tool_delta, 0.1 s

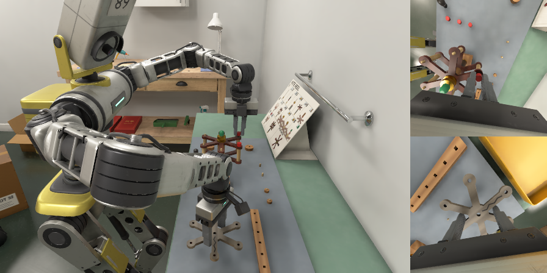R 26 542 522, 0 100 0, -54 0 -84, 62. L 122 406 863, 0 100 0, 100 0 -3, 14. Base. Camera 1386, 0 44 90, 100 0 0

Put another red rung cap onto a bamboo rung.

R500500500500500500495 L500499510500500500486 B500500500
